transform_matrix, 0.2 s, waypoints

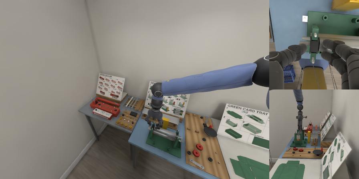R 617 83 163, 0 -2 -100, 4 -100 2, 32, tips 0 -27 177, 15 28 178, -15 28 178. Base. Camera 138 34 828, 75 35 -56, 42 -91 0
matrix: 0.999 0.035 0.005 0.617 0.036 -0.999 -0.022 0.083 0.004 0.022 -1.000 0.163; gripper: 0.032; thumb: 0.000 -0.027 0.177; index: 0.015 0.028 0.178; middle: -0.015 0.028 0.178
base: 0.000 0.000 0.000

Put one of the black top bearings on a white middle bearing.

matrix: 1.000 0.027 0.001 0.620 0.027 -0.999 -0.018 0.079 0.001 0.018 -1.000 0.185; thumb: 0.000 -0.027 0.176; index: 0.015 0.026 0.178; middle: -0.015 0.029 0.178
base: 0.000 0.000 -0.001
